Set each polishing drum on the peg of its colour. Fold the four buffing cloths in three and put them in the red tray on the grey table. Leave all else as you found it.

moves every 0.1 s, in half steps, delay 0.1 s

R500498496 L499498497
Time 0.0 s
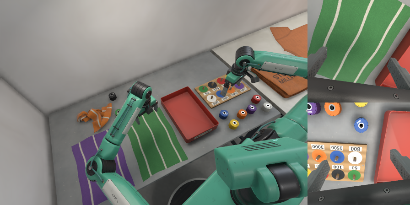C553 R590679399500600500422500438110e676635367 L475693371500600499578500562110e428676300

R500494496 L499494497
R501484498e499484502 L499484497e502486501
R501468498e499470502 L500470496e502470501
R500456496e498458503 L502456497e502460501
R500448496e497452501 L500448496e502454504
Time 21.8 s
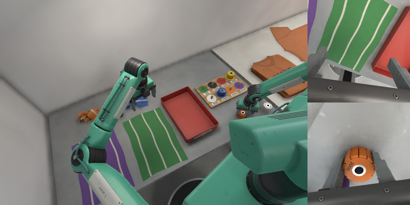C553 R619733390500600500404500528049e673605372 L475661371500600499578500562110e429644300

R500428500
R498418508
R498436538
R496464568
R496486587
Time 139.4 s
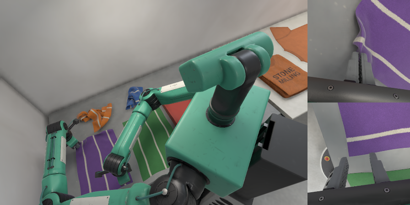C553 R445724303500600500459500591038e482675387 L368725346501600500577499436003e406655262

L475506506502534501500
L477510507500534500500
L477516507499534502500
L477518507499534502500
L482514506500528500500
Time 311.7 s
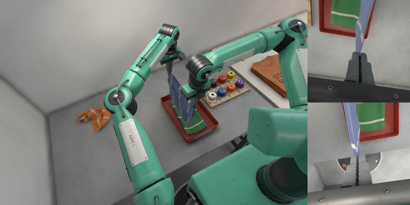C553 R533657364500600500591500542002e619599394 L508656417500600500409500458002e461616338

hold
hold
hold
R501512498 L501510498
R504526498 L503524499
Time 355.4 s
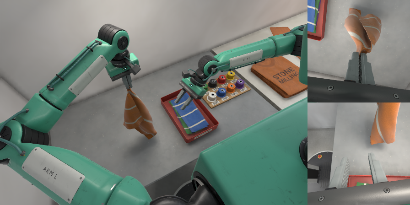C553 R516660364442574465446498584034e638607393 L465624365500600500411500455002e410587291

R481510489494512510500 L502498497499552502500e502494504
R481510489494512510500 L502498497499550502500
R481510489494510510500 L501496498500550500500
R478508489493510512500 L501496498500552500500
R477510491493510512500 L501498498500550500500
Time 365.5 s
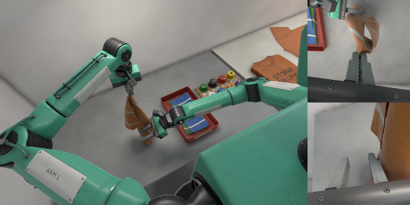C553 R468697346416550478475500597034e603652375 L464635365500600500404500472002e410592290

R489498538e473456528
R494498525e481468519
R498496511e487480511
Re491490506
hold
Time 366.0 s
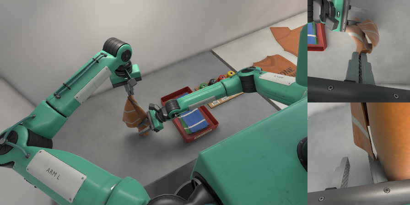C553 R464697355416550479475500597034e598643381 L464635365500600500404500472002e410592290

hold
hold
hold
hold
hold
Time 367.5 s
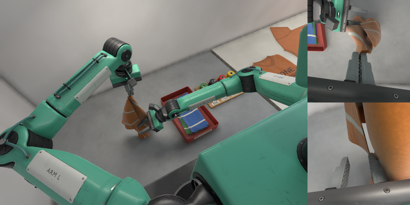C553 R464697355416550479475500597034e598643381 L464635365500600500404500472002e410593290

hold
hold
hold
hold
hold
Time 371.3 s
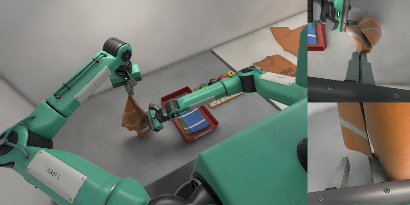C553 R464697355416550479475500597034e598643381 L464635365500600500404500472002e410593290

R499498509500498500516
R499498513
R501498514
R499490513
R501480510
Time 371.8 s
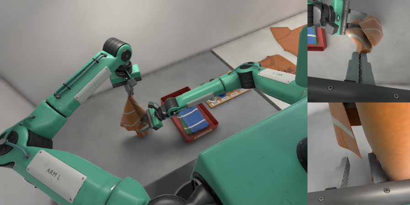C553 R463697358416550478475500597042e595638384 L464635365500600500404500472002e410593290

R501466505
R502456504
R502454501
R503456499
R503464499
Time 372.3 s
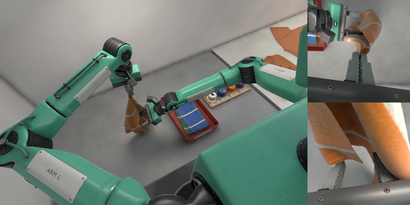C553 R463688361416550478475500597050e596633386 L464635365500600500404500472002e410593290

R503472499
R503484499
hold
R502498497
hold
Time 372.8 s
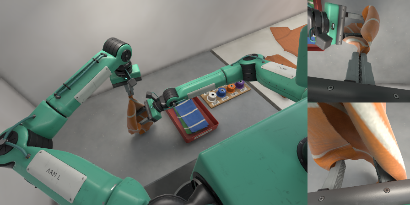C553 R463683361416550478475500597050e597631387 L464635365500600500404500472002e410593290

hold
hold
hold
R505496496
hold
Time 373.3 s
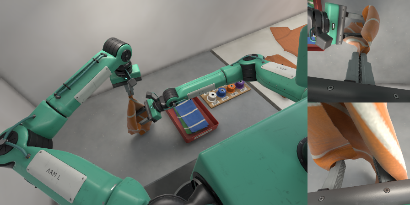C553 R463683361416550478475500597050e597631387 L464635365500600500404500472002e410593290

hold
hold
R502498497
hold
hold
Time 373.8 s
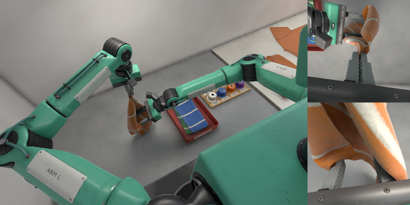C553 R463683361416550478475500597050e597631387 L464635365500600500404500472002e410593290

hold
hold
hold
hold
hold
hold
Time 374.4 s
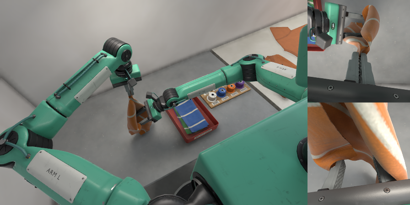C553 R463683361416550478475500597050e597631387 L464635365500600500404500472002e410593290

hold
hold
hold
hold
hold
hold
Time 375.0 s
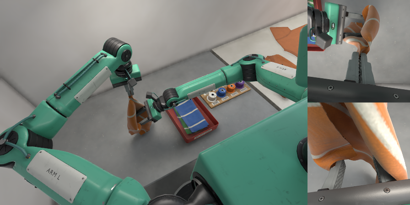C553 R463683361416550478475500597050e597631387 L464635365500600500404500472002e410593290

hold
hold
R505502496 L503498499500506500500
R507506497 L503498499500514500500
R508510498 L504498498500524500500
R509512496 L504498498500530500500
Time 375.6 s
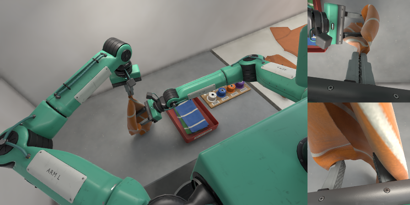C553 R463684361416550478475500597050e597632387 L464635365500600500403500477002e410593290

R509514496 L504498498500534500500
R509514496 L503496499500536500500
R509514496 L501496498500536500500
R509514496 L503498499500534500500
R508510495 L504498498500526500500
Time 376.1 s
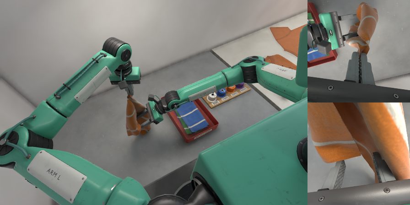C553 R465688361416550478475500597050e598634387 L464635365501600500400501508002e410593290

R505506496 L504498498501518503500
L504498498502510501500
R503498495 L503498499500504500500
hold
hold
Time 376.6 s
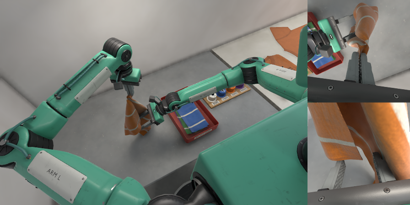C553 R465690361416550478475500597050e599635386 L464635365500600500403500523002e410593290

hold
hold
L504496498
L505496499
hold
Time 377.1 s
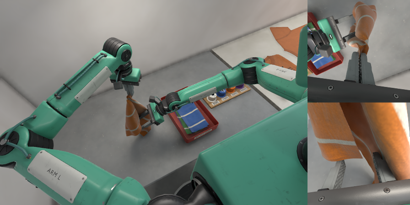C553 R465690360416550478475500597050e599635386 L464635365500600500403500523002e410593291

hold
hold
hold
hold
R504508498
R504518498
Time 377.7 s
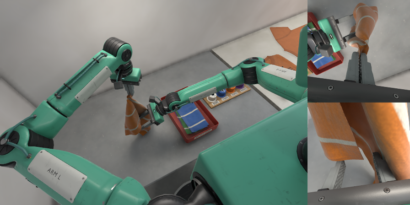C553 R465690360416550478475500597050e599635386 L465635365500600500403500523002e410593291

R502524497
R502522497
R504512498
R504502498
hold
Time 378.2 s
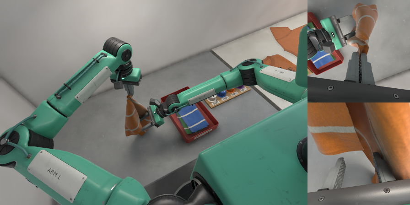C553 R465695361416550478475500597050e597636385 L465635365500600500403500523002e410593291

hold
hold
hold
hold
hold
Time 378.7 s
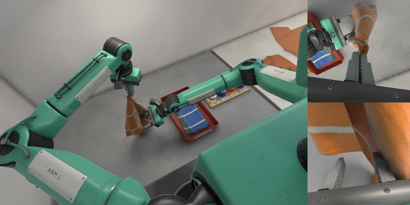C553 R465695361416550478475500597050e597636385 L465635365500600500403500523002e410593291

hold
hold
hold
hold
hold
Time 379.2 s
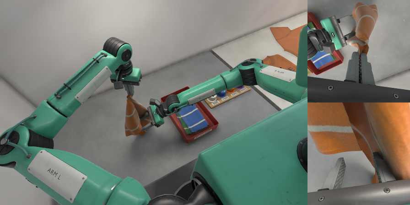C553 R465695361416550478475500597050e597636385 L465635365500600500403500523002e410593291

hold
hold
hold
hold
hold
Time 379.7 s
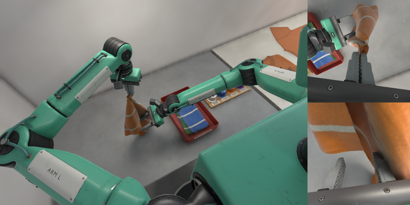C553 R465695361416550478475500597050e597636385 L465635365500600500403500523002e410593291

hold
hold
hold
hold
hold
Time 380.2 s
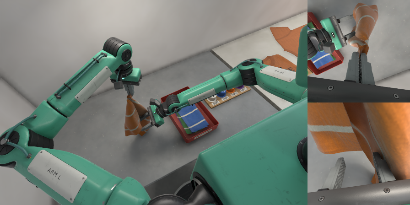C553 R465695361416550478475500597050e597636385 L465635365500600500403500523002e410593291

hold
hold
hold
hold
hold
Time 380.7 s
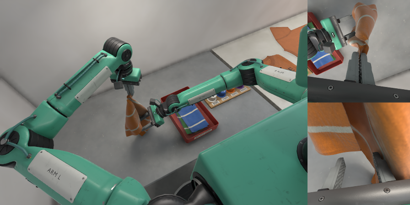C553 R465695361416550478475500597050e597636385 L465635365500600500403500523002e410593291

hold
hold
hold
hold
hold
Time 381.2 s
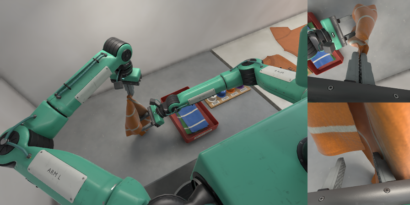C553 R465695361416550478475500597050e597636385 L465635365500600500403500523002e410593291

hold
hold
hold
hold
hold
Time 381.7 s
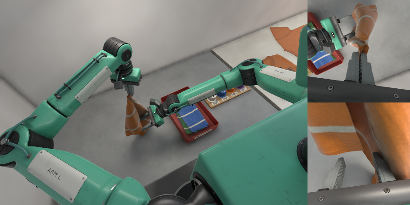C553 R465695361416550478475500597050e597636385 L465635365500600500403500523002e410593291

hold
hold
hold
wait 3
R509506494 L504506493
R517516492e504504498 L506516490
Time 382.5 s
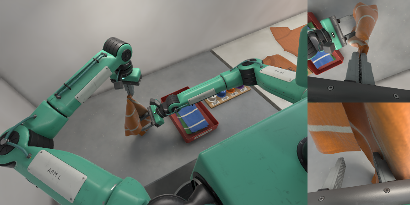C553 R465696361416550478475500597050e597636385 L465635365500600500403500523002e410593291

R523526488e509508496 L508524486
R529532487500500500497e515512495 L510530483
R535530484501502498500e525526489 L510532480
R539520479501502498496e538536483 L508530479500498500500
R542510474501502498500e544540478 L508530475500496500500
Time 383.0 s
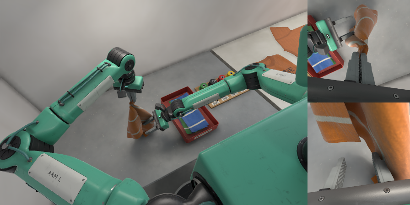C553 R472703358416551479475500597043e602641383 L466643361500600500403500523002e409597288

R541504471501502498496 L509528473500494500500
R541498471500502496500 L508526472500494500500
R540494473500502496496 L506528471500494500500
R540490473501502498500 L506528471500492500500
R538488472501504498500 L505526473500492500500e495504485
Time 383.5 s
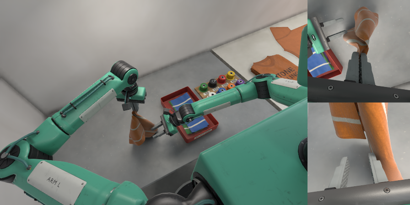C553 R483704351418553480477500597035e615651376 L468651354500600500401500517002e408600284

R537484471 L506524471500492500500e494508482
R535480470 L507524469500492500500e496512484
R532476470500500500500 L506526471500490500500
R528474473 L505524473500492500500
R522478479 L505518477500494500500
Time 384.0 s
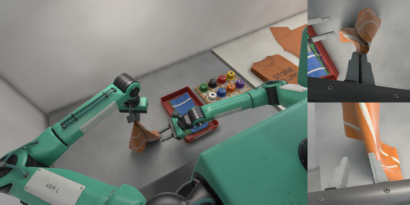C553 R492699344418554482478500598035e626657371 L469659346500600500400500509002e406603278

R517484484 L503512483500496500500
R508490491 L503506490
hold
hold
hold
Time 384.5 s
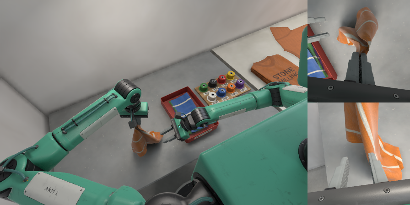C553 R495696341418554482478500598035e630658369 L469661343500600500400500507002e405605276

hold
hold
hold
hold
hold
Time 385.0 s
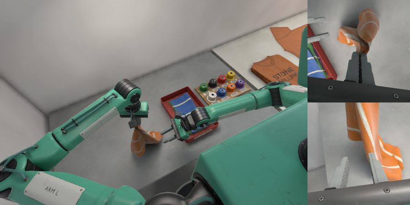C553 R495696341418554482478500598035e630658369 L469661343500600500400500507002e405605276

hold
hold
hold
hold
hold
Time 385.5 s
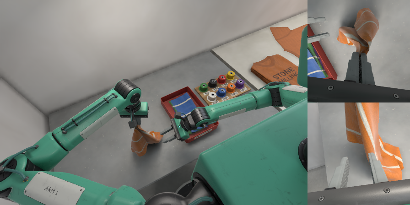C553 R495696341418554482478500598035e630658369 L469661343500600500400500507002e405605276

hold
hold
hold
hold
hold
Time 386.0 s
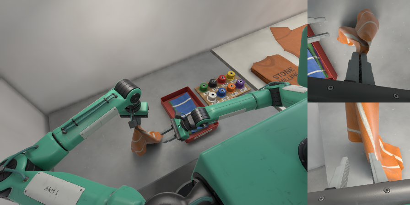C553 R495696341418554482478500598035e630658369 L469661343500600500400500507002e405605276

hold
hold
hold
hold
hold
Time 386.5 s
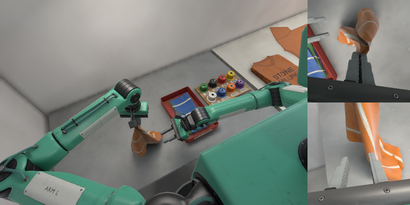C553 R495696341418554482478500598035e630658369 L469661343500600500400500507002e405605276

L500482504500494500500
L497462512500488500500
L496444521500482500500
L495432527499478502500
L492428528499474502500
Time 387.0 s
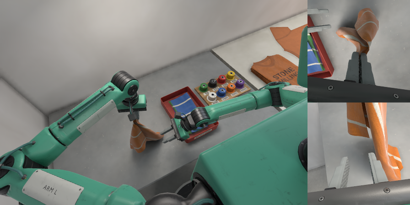C553 R495696341418554482478500598035e630658369 L468653347501600500400501496002e405602278

L491428530500472500500
L491432527502468501500
L488436523500466500500e506470520
L487440522500464500500e506468518
L488446521500466500500
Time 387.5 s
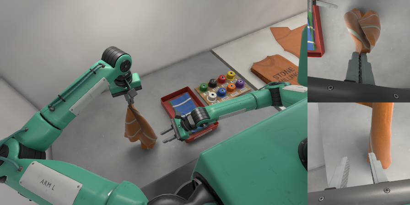C553 R495696341418554482478500598035e630658369 L464634355500600500405500468002e407594283

L491460515500472500500
L494472510502478501500
L500484504502476501500
L503494499500466500500
L502498497500452500500
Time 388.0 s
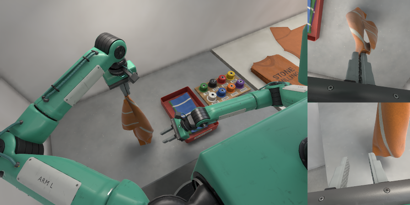C553 R495696341418554482478500598035e630657369 L462627358500600500419500441002e407590285

L501498498500440500500
L501498498500430500500e501494503
L503498499500424500500
L504498498500420500500
L504498498500420500500
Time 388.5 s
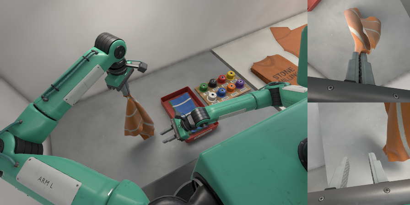C553 R495696341418554482478500598035e630658369 L462627358500600500465500406002e407589285

L502498497500422500500
L501498498500428500500e499496502
L503498499500454500500
L503498499
hold
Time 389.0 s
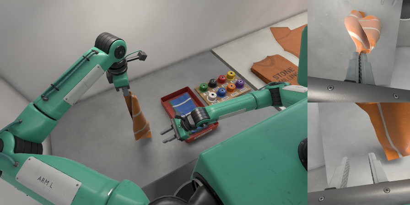C553 R495696341418554482478500598035e630658369 L462627358500600500522500402002e407588285

hold
hold
hold
L502498497500498500500
hold
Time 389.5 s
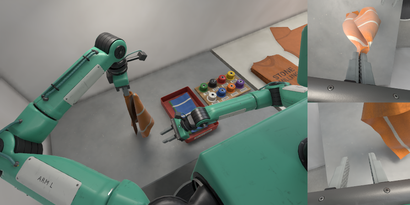C553 R495696341418554482478500598035e630658369 L462627358500600500522500402002e407589285

hold
L503498499
hold
hold
hold
